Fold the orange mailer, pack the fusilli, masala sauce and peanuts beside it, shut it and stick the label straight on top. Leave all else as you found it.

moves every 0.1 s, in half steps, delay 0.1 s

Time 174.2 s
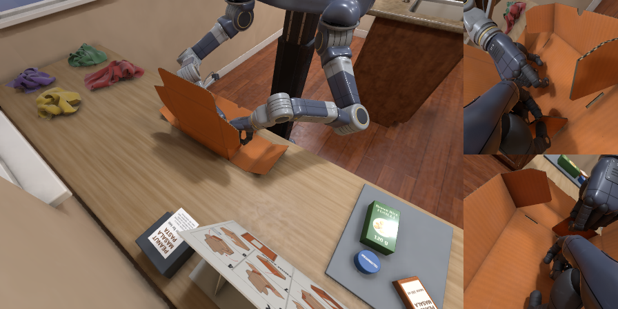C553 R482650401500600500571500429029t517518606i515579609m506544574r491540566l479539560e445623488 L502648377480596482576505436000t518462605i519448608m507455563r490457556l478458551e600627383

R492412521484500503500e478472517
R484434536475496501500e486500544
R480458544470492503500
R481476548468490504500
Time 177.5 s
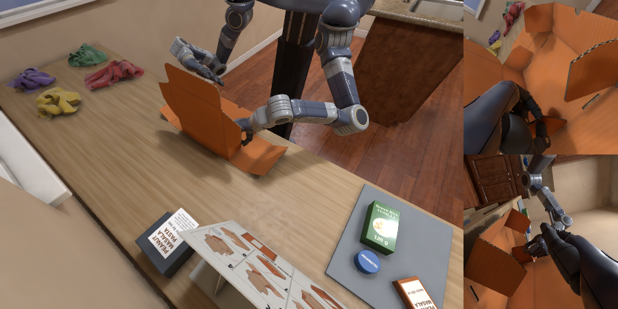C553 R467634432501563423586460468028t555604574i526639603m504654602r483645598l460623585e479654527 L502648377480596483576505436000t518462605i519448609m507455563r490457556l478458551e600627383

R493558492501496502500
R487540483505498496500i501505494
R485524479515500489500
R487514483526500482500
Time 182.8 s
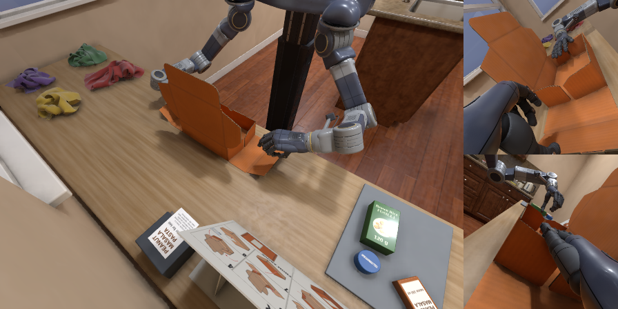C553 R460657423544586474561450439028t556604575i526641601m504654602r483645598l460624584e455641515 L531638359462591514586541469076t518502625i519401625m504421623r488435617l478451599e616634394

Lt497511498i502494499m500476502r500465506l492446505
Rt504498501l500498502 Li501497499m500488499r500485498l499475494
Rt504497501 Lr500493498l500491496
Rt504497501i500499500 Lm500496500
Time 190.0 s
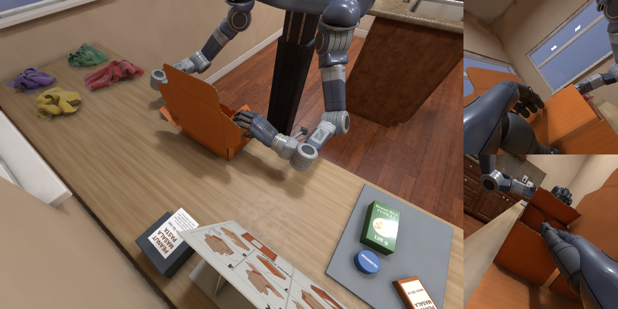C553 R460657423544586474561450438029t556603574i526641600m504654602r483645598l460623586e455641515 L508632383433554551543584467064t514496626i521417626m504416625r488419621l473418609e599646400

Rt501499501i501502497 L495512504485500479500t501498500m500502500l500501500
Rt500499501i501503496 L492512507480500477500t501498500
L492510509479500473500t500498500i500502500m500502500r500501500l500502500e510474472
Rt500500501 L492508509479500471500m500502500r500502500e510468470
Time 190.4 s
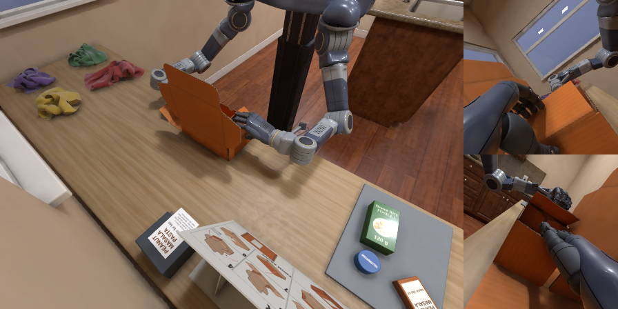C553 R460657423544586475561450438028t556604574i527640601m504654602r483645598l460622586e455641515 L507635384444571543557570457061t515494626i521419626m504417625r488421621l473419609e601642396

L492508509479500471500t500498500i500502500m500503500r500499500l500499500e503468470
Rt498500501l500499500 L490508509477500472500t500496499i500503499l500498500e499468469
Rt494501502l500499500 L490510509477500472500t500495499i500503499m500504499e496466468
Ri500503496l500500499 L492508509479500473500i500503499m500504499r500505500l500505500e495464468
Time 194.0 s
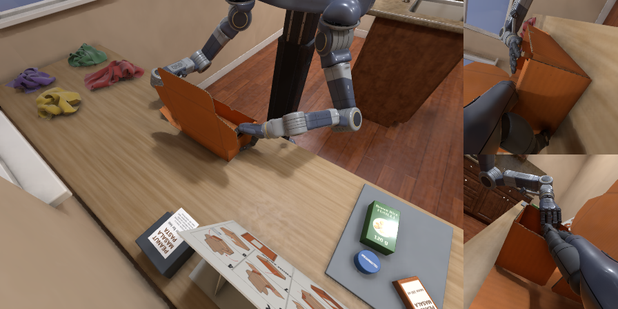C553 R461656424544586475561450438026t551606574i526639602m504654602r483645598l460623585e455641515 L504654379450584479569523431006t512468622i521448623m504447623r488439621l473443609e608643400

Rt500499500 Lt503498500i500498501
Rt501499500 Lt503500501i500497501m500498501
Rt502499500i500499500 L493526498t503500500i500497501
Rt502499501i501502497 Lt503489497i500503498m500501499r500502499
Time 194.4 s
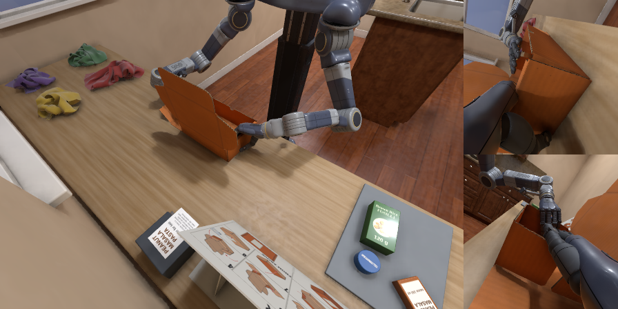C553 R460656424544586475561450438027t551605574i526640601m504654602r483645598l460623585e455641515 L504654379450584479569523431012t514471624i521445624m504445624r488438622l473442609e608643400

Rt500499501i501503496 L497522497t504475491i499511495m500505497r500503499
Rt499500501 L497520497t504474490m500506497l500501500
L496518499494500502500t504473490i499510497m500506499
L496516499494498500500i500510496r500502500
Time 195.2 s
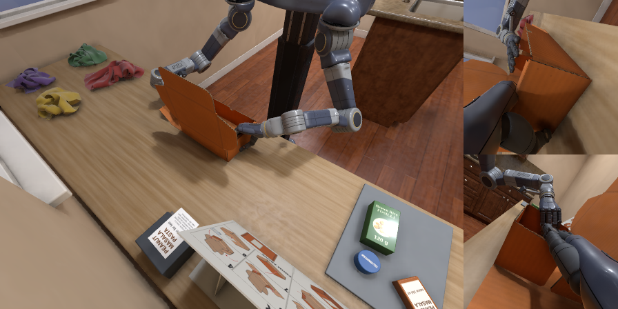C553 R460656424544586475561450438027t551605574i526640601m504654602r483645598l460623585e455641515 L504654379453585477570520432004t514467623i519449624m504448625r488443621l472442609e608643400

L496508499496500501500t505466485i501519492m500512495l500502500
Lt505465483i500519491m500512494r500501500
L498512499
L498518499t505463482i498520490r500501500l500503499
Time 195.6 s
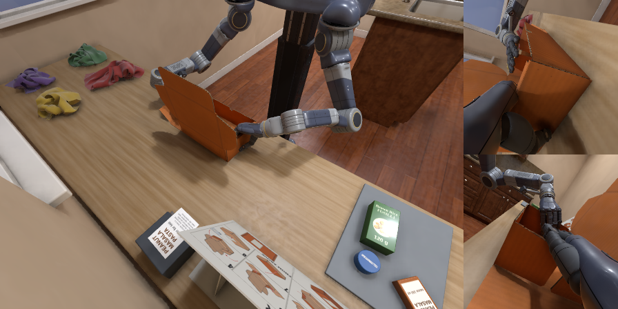C553 R460656424544586475561450438027t551605575i526641601m504654602r483645598l460623585e455641515 L503654378453585476570520431004t514467624i522449625m502448625r488444620l472443609e608643400

L498522499t505462481m503512494r500501500
Lt506461480r500502500l501503499
L498522499t506460479i497521489
hold
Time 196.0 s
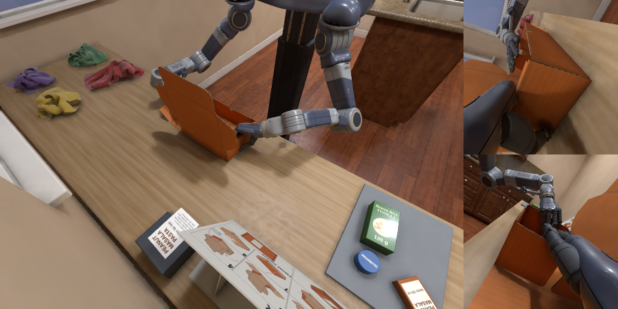C553 R460656424544586475561450438027t551605575i526641601m504654602r483645598l460623585e455641515 L503654378453585476570520432003t514467624i521449625m508448625r488445620l473443609e608643400

Lt506460479r500503499
Lt506461480i497520489
L500522500t502480493i498510496m498507497r500501500l500501500
Rt501500500 L501524498t500501500i500499500m500499500r500499500l500499500
L501526498t500502500i500498500m501498500r500498500l500498500
Rt499500500i500499500 Lt500503500i501498500m501497500r500497500l500497500
Rt500500499i500503496 L499528498t501503500i500497500m501497500r500496500
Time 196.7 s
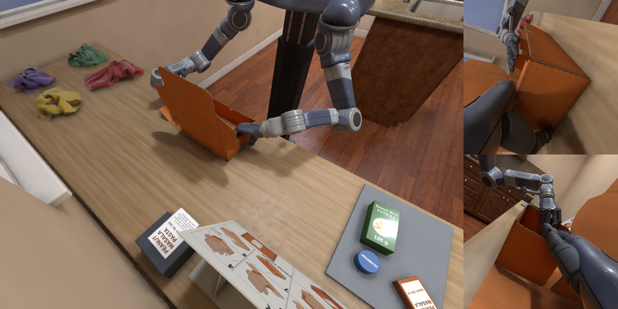C553 R460656424544586475561450438027t552605574i526641601m504654602r483645598l460623585e455641515 L504654378453585477570520432008t514469624i521447625m509446626r487444620l473441609e608643400

L499532498t501507500i500488500m501491500r500491500l500491500
L499534496i500486500m498490500r500492501l500490500
L499536496t500501500i500490500m498491499r500494501
Rt500500501 L501538496m496496499r500497501l500497500
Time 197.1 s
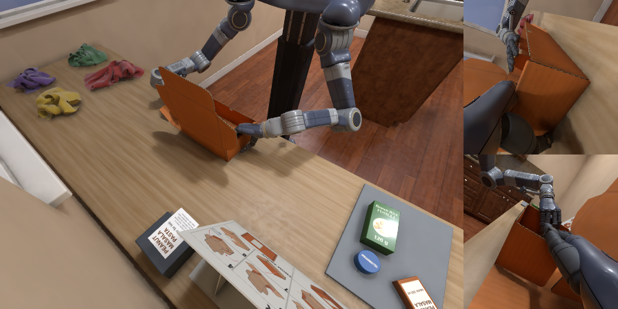C553 R460656424544586475561450438027t552605574i526641601m504654602r483645598l460623585e455641515 L504655379454586477571520432025t515476624i522436625m508436626r487435621l473432610e608643400

Rt499500501 L501542496i499499500
Ri500499500 Lm497499500
Ri501503496 L498544494
Rt499500500 Lm499500500e506516521
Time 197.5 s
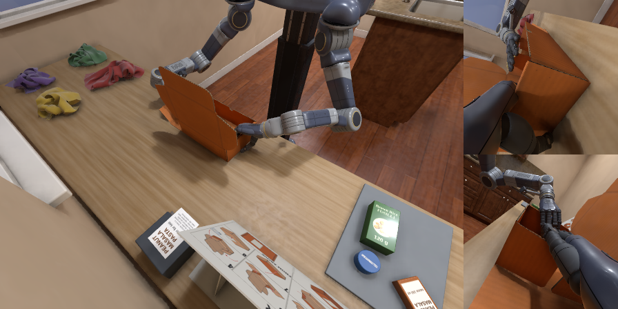C553 R460656424544586475561450438027t551605574i526640601m504654602r483645598l460623585e455641515 L504655379454586478571521433025t515473624i521434625m505433625r487433622l473430610e608643400

Rt498500500 Lt501500501
L500534494
L500520494
Ri500499500 L498516494
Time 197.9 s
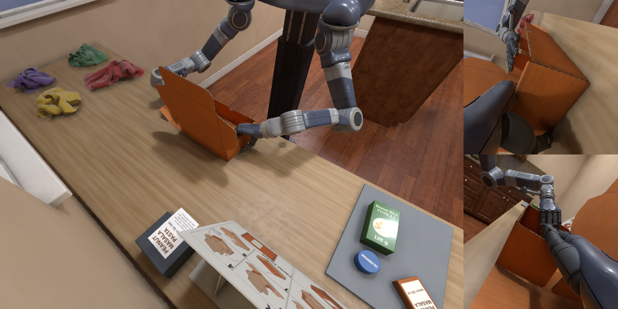C553 R460656424544586475561450438027t549606574i527641600m504654602r483645598l460623585e455641515 L504655379455586478571520433024t514473624i521434625m504433625r487433622l473430610e608642399

Rt500500501i500503496 L499516496
hold
hold
R495464504e485484507 L498516499491496497500t500494500i500504500m500505500r500505500l500505500
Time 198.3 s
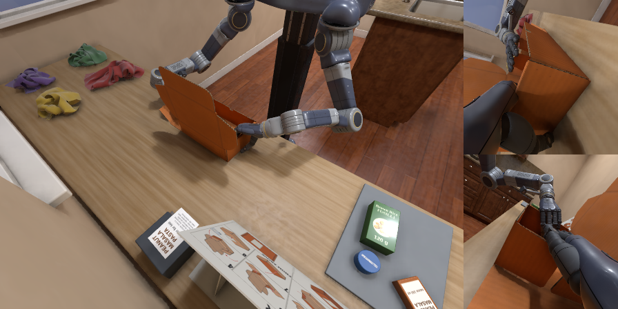C553 R460656424544586475561450438027t549605575i526641601m504654602r483645598l460623585e455641515 L504655378454585477571520432025t515473625i521434625m504433625r487433622l473430610e608642399

R486430508501504502500i500499500e476474511 L496516501487492491500
R456434526500514508500t505499499i500503496e481476527 L496518501486490488500t500494500i500504500m500505500r500505500l500506500
R427456543500524513500t506499499e489482541 L496514501486490488500t500494500i500504500m500505500r500505500l500506500
R413466552498528515500e494484548 L498514501489494491500t500499499m500505500r500505500l500506500
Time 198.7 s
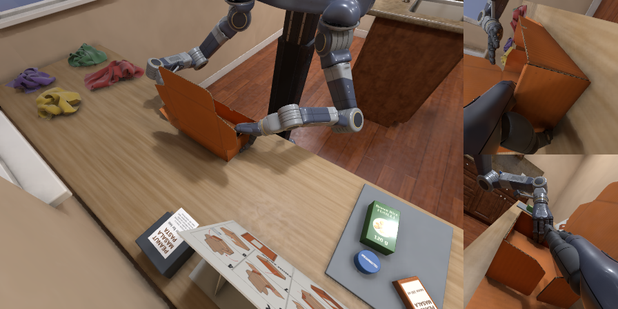C553 R453644428539588472558453434027t551605575i526640602m504654602r483645598l460623585e451636521 L503655379462587469575510435017t515469625i520437625m504438625r487438622l473436610e608641397

R413470550500528515500e496484543 Li501504500m500505500r500506500l500506500
R425476542502524512500i500499500e495484533 L501514496498498499500i501504500m500505500r500506500l500506500
R443484532501518510500t501499500i501502497e497488526 Li501504500m500505500r500506500l500506500
R470490518500510506500i501503496 Li500505500m500505500
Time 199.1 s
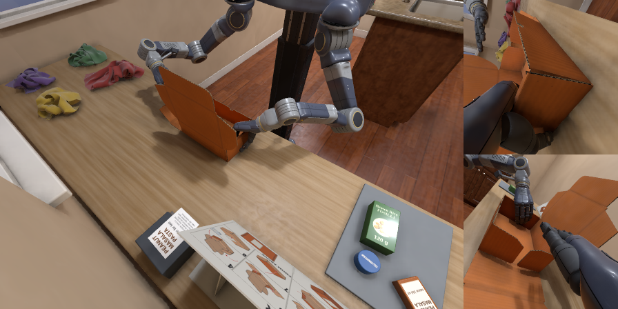C553 R435638438524591466549458423027t555604574i526639602m504654602r483645598l460623585e450633528 L503655379463586465577507436014t515471625i521439625m504445625r487446622l473444610e608641397

Li500505500m500504500
R501500498 L502516493i500506500
Li500507500
Rt499501500 Li501508499
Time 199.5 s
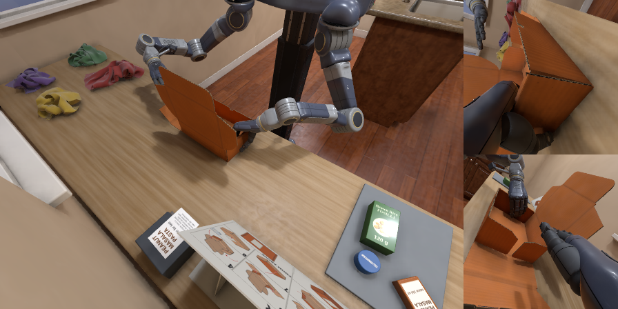C553 R432637439521591465547459422029t556603574i527640601m504654602r483645598l460623585e450633529 L503655379463586465577507436012t515472625i520442627m504449626r487448622l473447610e608641397

Lt501487497i500507497m500503498r500502499l500504500
R503502497 Lt503471490i500515493m501508496r501504498
Lt505458480i499523488m501511493r501506497
R503500497t501500500 Lt505456478i499523489m501511494l501504498
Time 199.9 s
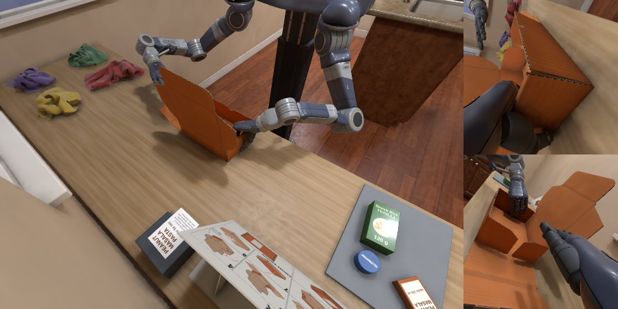C553 R432638439521591465547459422028t555604574i527640601m504654602r483645598l460623585e450633529 L503655379463586465577507436005t515469624i521449624m504450625r488449622l472449610e608641397

Li499513493m501513493r501506497l502505498
hold
Li499513494
Rt502498501i500502497 Lt505458478
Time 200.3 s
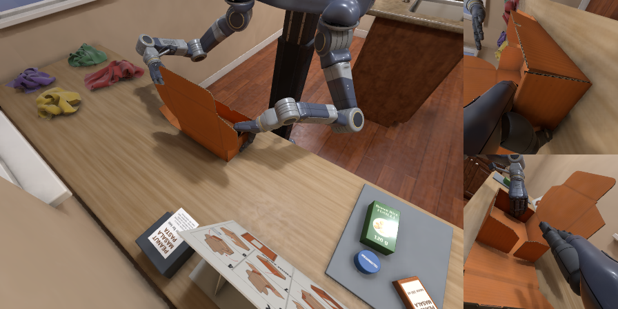C553 R432638439521591465547459422028t557604574i527640601m504654602r483645598l460623585e450633529 L503655379464586464577505436003t516469624i521451623m504450625r488449621l472449610e608641397

Rt517481512i498493506m500493506r500498502
Rt520453530i496480516m500483514r502490510l502497504 Li496515492m501511494r501504498l500503499
Rt499425543i496474518m500469519r503483514l505493509
Rt457411540i497476514m500465515r504473518l509487513
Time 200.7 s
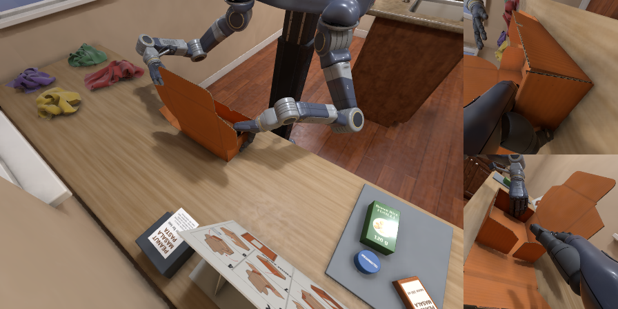C553 R432638439521591465547459422037t573586586i524630611m504646609r483642601l461623586e450633529 L503655379464586464577506436003t516469624i523452623m504451625r488450621l473450610e607640396

Rt446429521m500471509r503473514l509485513
R501500498t458459504r502481509l506490508
Rt481481497r501490504 Lt506458478l502504498
Rt492492498l501498502
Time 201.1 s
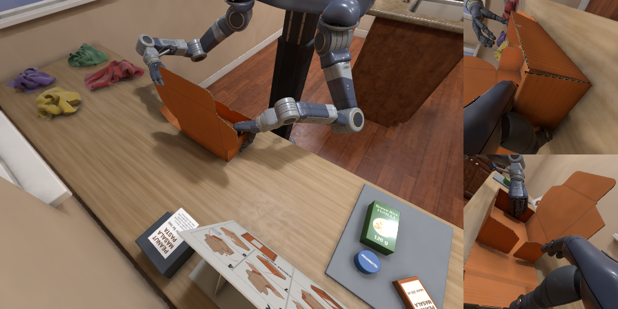C553 R432638439521591465547459422096t524493624i521606624m504607625r487609621l471606601e450633529 L503655379464586464577505436003t515469624i521451623m503450625r488449621l472449610e607640397

Rt493497499r500499500l501499501
hold
hold
R505526496493500496500t499506502i500495502m500499500r500495500l500496502
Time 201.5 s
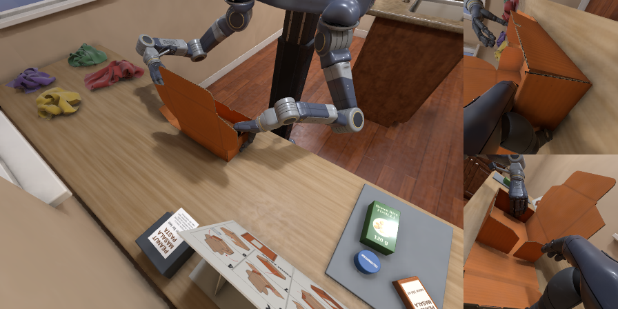C553 R432638439521591465547459422096t516488623i521606624m504607625r488607622l472605602e450633529 L503655379464586464577505436003t515469624i521451623m503450625r488449621l472450610e607640396

R508548493483502491500t500511502i499492502m500498500
R521542485479502487500t500503501i500496501m500496500r500497500l500499501
R533522477479500487500t500504501i500498500m500499500r500499500l501500500
R538508474482500489500t500497499i500502499m500497500
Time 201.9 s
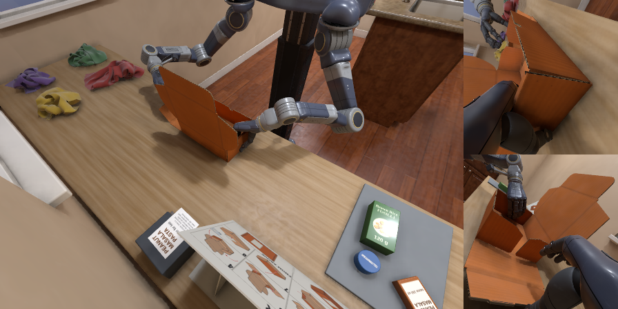C553 R435645436527584454543447427094t515493625i521600626m504604625r488602622l472602604e459642527 L503655379464586464577505436003t515469624i521451623m503450625r488449621l472450610e607640396

R538498474482500489500i500501500l500499501e527524492
R526484482487496491500t500497499
R517472493492494494500t500498500m500499500
R515460493494492495500
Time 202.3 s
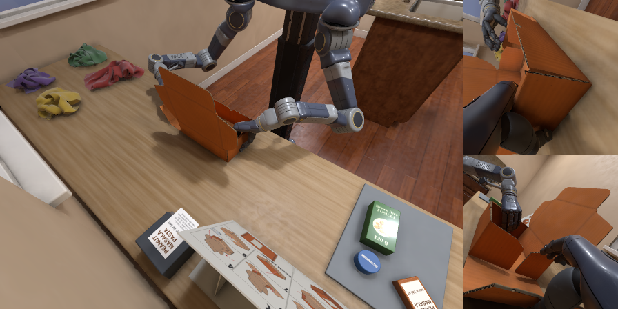C553 R442643432534577445540436435095t515492624i521601626m504602625r488602622l472600605e462645525 L503655379464586464577505436003t515469624i521451623m503450625r488449621l472450610e607640396

R516452491495490497500
R523446487495488497500t501502501
R530444482495486497500
R538444474497484497500e469476480
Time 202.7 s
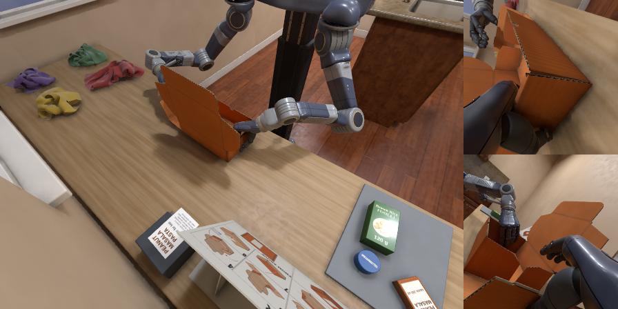C553 R446632429540573445544432441096t514490624i521601626m504602625r488602622l472600605e457642522 L503655379464586464577506436003t515469624i521451623m503451625r488450621l472451609e608640397

R548446466497482497500t501505501 Lt506457478r500502499l502501500
R555454462497482497500t502506502
R561464459497484497500t502507502
R562476456497484497500t502506502
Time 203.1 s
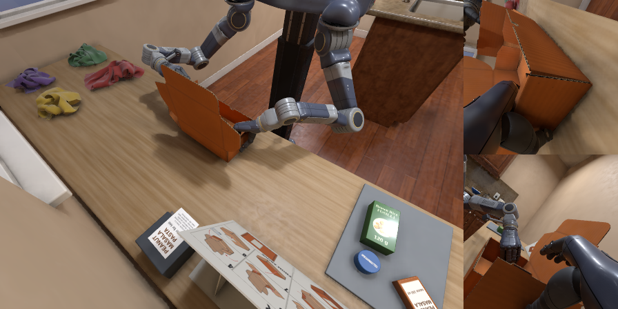C553 R456621422549572450550430449096t514491624i521601626m504602625r488602622l472600605e451637515 L503655379464586464577506436003t516469624i521451623m503451625r488450621l473450610e608641397

R558488457498486499500t502505501e491490465
R547500463e497496478
R537510472500498500500t501503500
R529520479t500501500
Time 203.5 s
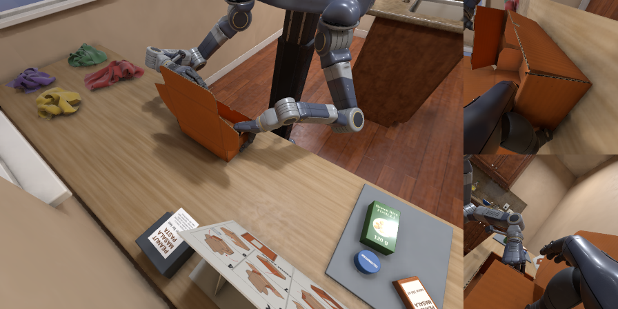C553 R468619414553571453553429453092t516495625i521601626m504602625r488602622l472600605e450636510 L503655379464586464577506436003t515469624i521451623m503451625r488450621l473450610e608640397

R522528483
R517534487t500501500
R510536491 Lt506458478m502512493l500503498
R505528494
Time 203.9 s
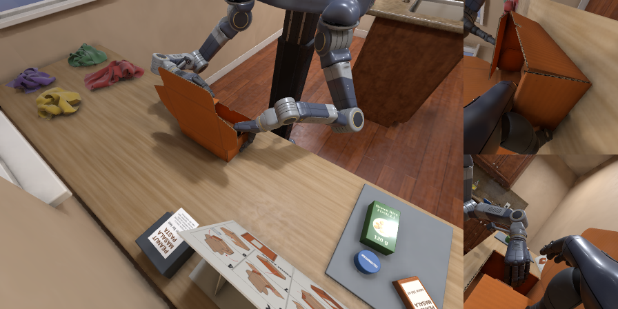C553 R472625411553571454554430453091t516495625i521601626m504602625r488602622l472600605e453639509 L503655379464586464577505436003t515469624i521451623m503450625r488449621l473449610e607640397

R500512500t499498500
R488480510t499496500
R472456523t499495499e478480511
R450462540t499495499e479478521
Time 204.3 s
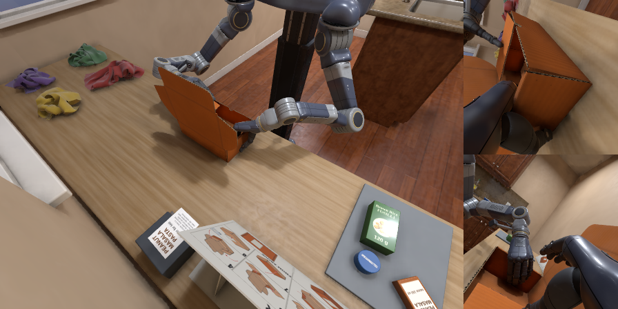C553 R470624412553571454554430453091t516495625i521601626m504602625r488602622l472600605e452638510 L503655379464586464577505436003t515469624i521451623m505450625r488449621l472449609e607640396

R433486554t499496499e487486527
R430516557498500499500e501498529
R433544554497500497500e508508527
R446560542496500495500e516514518
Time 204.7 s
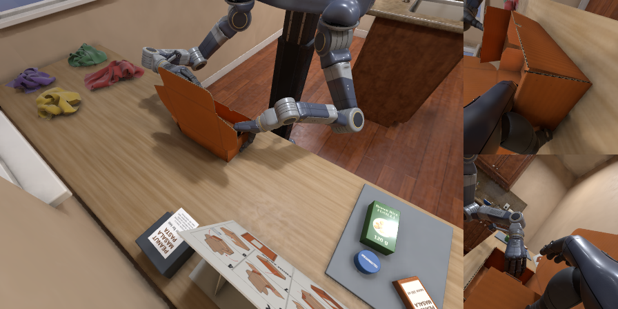C553 R456624424553570452553429454096t515491624i521601626m504602625r488602622l472600605e451637516 L503655379464586464577505436003t515469624i521451623m505450625r488449621l472449609e607640397

R463566530496500493500t500501500e517518509
R486554510493500492500e520520502
R505536496493500490500t500501500 Lm500513493l502503499
R517508488493498490500t500501500
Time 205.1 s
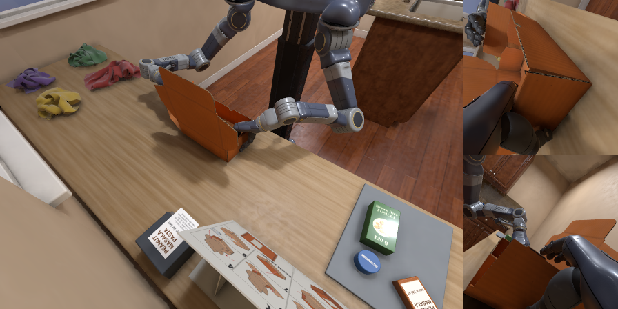C553 R450635429557565450549424457095t515492624i521601626m504602625r488602622l472600605e455641517 L503655379464586464577505436003t515469624i521451623m505450625r488449621l472449609e608640397

R521484485491500492500
R525468480491500492500
R530460476491500490500
R537462472490500488500 Lt507458478m502512493l501502499
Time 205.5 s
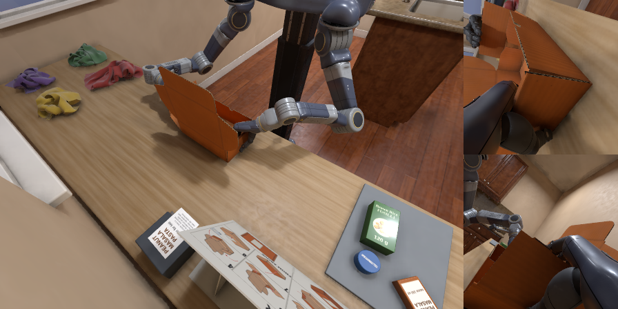C553 R455632425562557445543417463095t515492624i521601626m504602625r488602622l472600605e458644514 L503655379464586464577505436003t515469624i521451623m503450625r488449621l473449609e607640397

R539470469493500490500
R525482480496500493500t500502501
Ll500501500
R502500499
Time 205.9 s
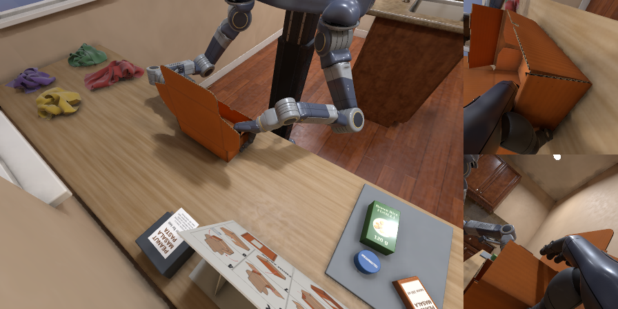C553 R461626420565550443538414467096t515490624i521601626m504602625r488602622l472600605e460645512 L503655378464586464577506436003t516469624i521451623m502451625r488450621l473450609e608640397

Rt501504501
Rt501502501i500496500m500496500r500496500l500496502
R503502495t501500500i500489500m500488500r500488500l500490504
R504504493500498500500i500489500m500488500r500488500l500490504
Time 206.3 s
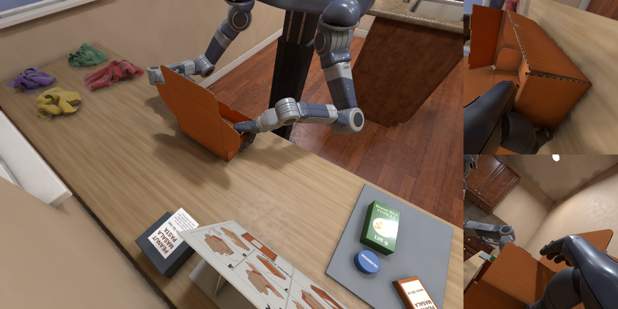C553 R461626420565550443537413467093t515490624i521598626m504599625r488600622l472597606e460645512 L503655378464586464577506436003t516469624i521451623m502451625r488450621l472450609e608641397

R503506495t500501500i500490499m500488500r500488500l500490502
R500506500t499501500i500490499m500489500r500489500l500493501
R500506500t499508502i500501500m500501500r500497500l500499500e497496505
R498506501t499511503i500502501m500503500
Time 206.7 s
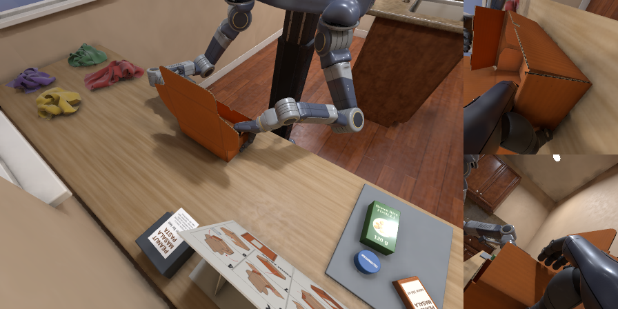C553 R461627419566550444538413467079t515489623i521584625m504583625r488584622l472585609e459645512 L503655379464586464577506436003t516469624i521451623m502451625r488449621l472449610e608640397

R498506501t500514502i500499500m500500499r500499500l501500500
R500506500m500497500r500496500l501496500
R500506500t499508500m500497500
R501506502t499506500i500498500m500498500l500498500 Lt506458478i498515492r500502499l499501500
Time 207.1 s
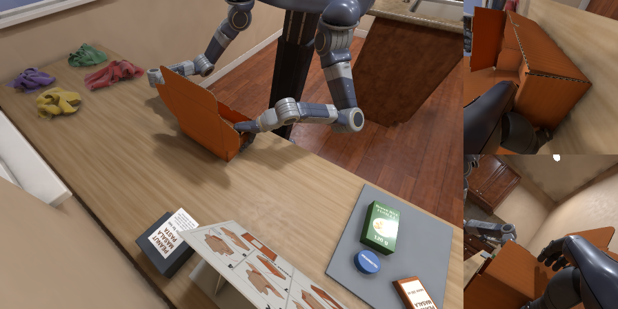C553 R460629420566550444538413467068t516501626i521584625m504585625r488582622l473584609e459645512 L503655378464586464577506436003t516469624i521451623m502451625r488450621l472450610e608640397

R501506502501500502500t499507500i500497500m500497500
R500508500501500504500t500508500i500496500m500497500
R502512499504500507500t500509500i500496500m500496500 Li498514493l499502499
R502514499509500510500t500510500i500495500m500496500 Lt505457478i498516492m503511494r501504498l501503499
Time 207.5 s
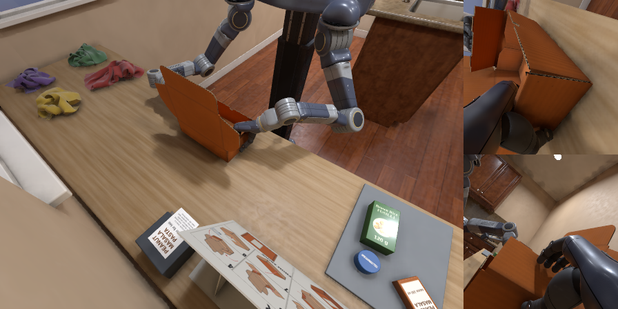C553 R460631420565552444539415466059t516507625i521580625m504581625r488581622l473583609e459645513 L503655378464586464577506436003t516469624i522451623m503451625r487450621l472450610e608640397

R505512496513500517500t500507499i500496500m500496500r500494500l500494500
R506512494519500521500t500502499m500496500r500492500l500492500
R510512491522500525500t500503499i500495500m500494500r500490500l500490500
R512510490523500528500t500504500i500494500m500494500r500492500l500493500
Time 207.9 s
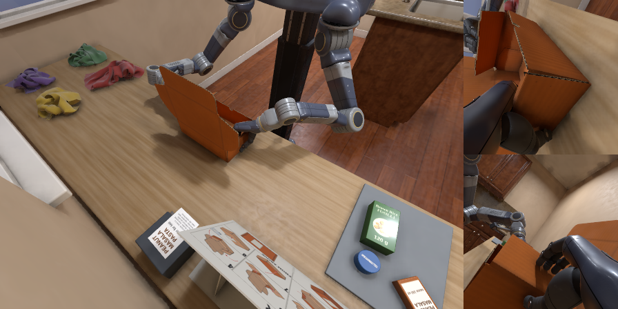C553 R461634420557566451550425457049t515513625i521576625m504577625r488575622l473576609e456642513 L503655379464586464577505436003t514469624i519451623m502450625r488449621l471450610e608640397

R512508490523500528500t500505500m500494500r500494500l500495500e467468502
R512510490523500528500t500506499i500496499m500494499r500496500l500496500
R510510493523500528500t500507499i500496499r500497500l500496500
R512510492523500527500t500507499m500495499r500497500
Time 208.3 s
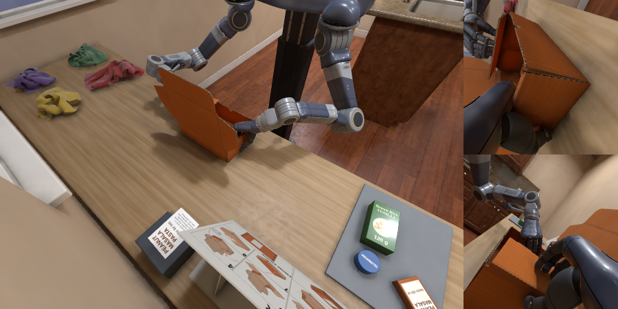C553 R462637419540585465564447445041t515514624i521570625m504572625r488567622l472569609e449634513 L503655379464586464577505436003t514469624i519451623m502450625r488449621l471450610e608640397

R512510490520500525500t500505500m500496500l500498500
R510510493517500520500t500503500
R507508496510500512500t500502500i500501501m500499500
R505506496t500501500
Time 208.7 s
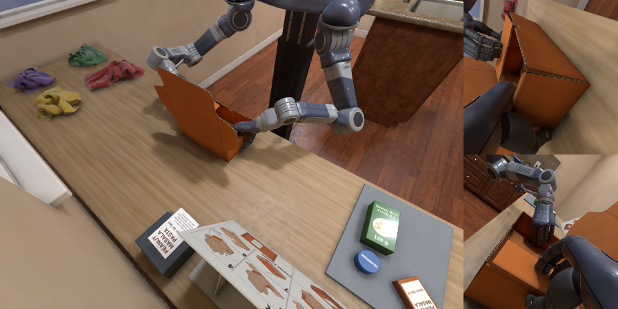C553 R462638418525594478571467439038t515515624i521568624m504568625r488565622l472567609e445629511 L503655379464586464577505436003t514469624i519451623m502450625r488449621l471450610e607640397

Ri500502500
Rt501501500i500501500m500501501
R503504497500500500500t501505500i500499500m500500501 Lt507458478i500517491r501503499
R501510498500500506500t501508500i500497500
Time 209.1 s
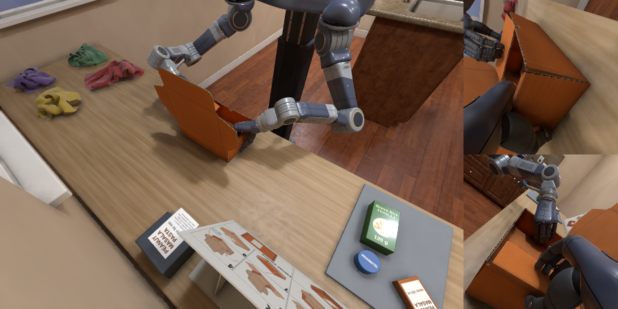C553 R463639418524595478572468438040t515514624i521569625m504568625r488565622l472567609e444629510 L503655379464586464577505436003t514469624i519451623m502450625r488449621l471450610e608640397

R499516498498500515500t500509499i500496499m500497500r500498500l500498500
R497520497491500519500m500496499e500502515
R496522495486500521500m500495499
R494524495483500520500i500498500
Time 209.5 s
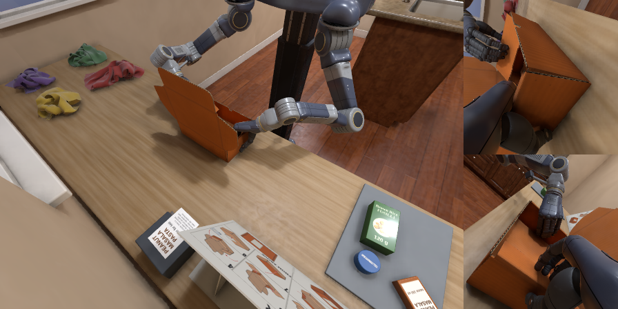C553 R461642417510596473576475440033t515518624i521566624m504566625r488563622l472565609e445629513 L503655378464586464577505436003t515469624i520451624m502450625r488449621l471449610e607641397

R495524497481500518500t499505500i500497500m500497500r500498500l500498500
R493524498476500516500
R493524498475500514500t500505500i500495500m500498500r500497500l500497500
R491526499477500513500t500506499i500494499m500498500
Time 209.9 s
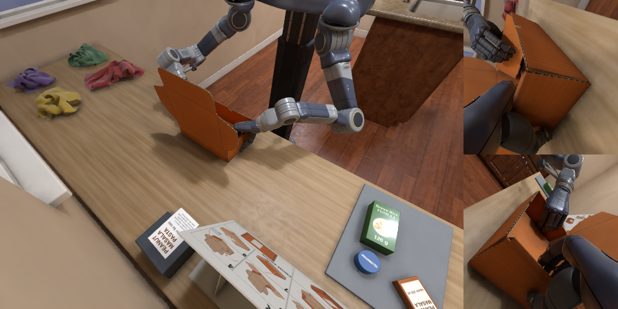C553 R459647416499591458579475444028t515521624i521565625m504563624r488561622l472563609e451636518 L503655378464586464577505436003t515469624i520451624m502450625r488449621l471449610e607641397

R491524499479498513500t501507499i500494499m500497500r500497500l500497500
R491522499480498510500t501508499i500493499m500497500
R491524497483498507500t501508499i500492498m500496499r500498500l500498500
R491532492491498505500t500510499i499490498m500495499r500498499l500498500
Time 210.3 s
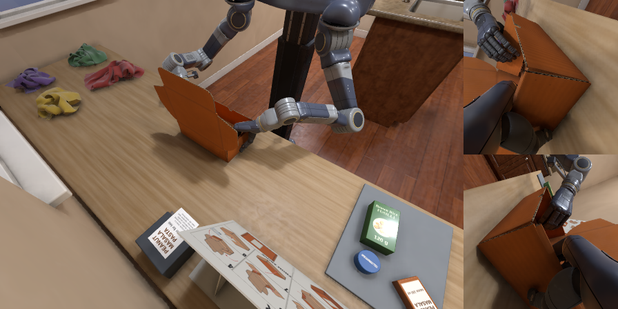C553 R458650416493583445582473449022t515525623i521563625m504561625r488559622l472560609e458643522 L503655379464586464577505436003t515469624i520451624m502450625r488449621l471449610e607640397

R492538488t500510498i499490497r500497499
R495536491503500503500t501512498i499490498m500494499l500498500e504502499
R498532494506502505500t502515497i500492498m500496499e501500502
R496532495503502503500t503515496m500497499 Lt508458478
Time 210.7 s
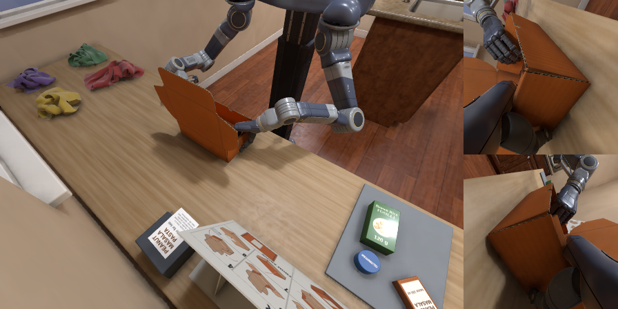C553 R457653415490583446582476448016t513526623i520557624m504557624r488557621l472558609e458643522 L503655379464586463577505436003t515469624i520451624m502450625r488449621l471449610e607640397

Rt503516496i500494498m500498499r500499500
Rt504516496m500498499r500499500
Rt504517496r500498499
Rt504515496
